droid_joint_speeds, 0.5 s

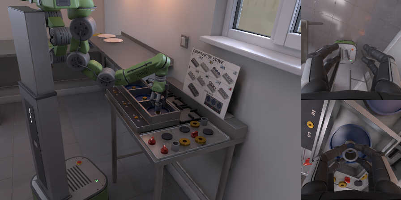R joints 40 -12 56 73 113 156 59, 384 -454 106, 0 0 -100, 97 25 0, 15, tips 19 -16 145, 18 15 146, -18 15 145, -18 -16 145. L joints 88 -59 84 86 122 145 -142, 90 453 121, 0 0 -100, 100 6 0, 60, tips 18 38 147, 18 -38 146, -18 -38 146, -18 38 146. Torso joints 752. Base. Camera -521 -1318 728, 63 65 -43, 73 -68 5

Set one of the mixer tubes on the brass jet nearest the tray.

[0.00, 0.01, -0.06, 0.00, 0.12, -0.13, 0.11, 1.00, 0.000, 0.000, 0.000, 0.000, 0.000, 0.002, 0.000, 0.000, 0.002, 0.000, 0.000, 0.000, 0.00, 0.01, -0.02, 0.00, 0.01, -0.01, 0.01, 0.52, 0.000, 0.000, 0.000, 0.000, 0.000, 0.000, 0.000, 0.000, 0.000, 0.000, 0.000, 0.000, 0.004, 0.000, 0.000, 0.000]
